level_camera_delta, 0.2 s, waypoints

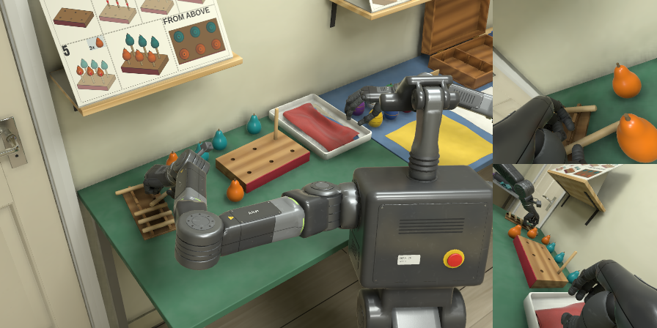R 332 956 1423, -49 87 4, -86 -50 8, 26, tips 15 26 125, 21 67 126, 4 68 125, -12 68 122, -27 69 109. L -237 1055 1196, -9 98 18, 86 17 -49, 12, tips 18 -28 107, 17 -66 108, 6 -43 74, -10 -40 66, -21 -39 60. Base. Camera 1083, 0 62 78, 100 0 0

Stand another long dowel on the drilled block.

R500500500500500500501t500500500i500501500m500500500r500500500l500500500 L501507500500500500501t500500500i500500500m500500500r500501500l500500500 B500500500
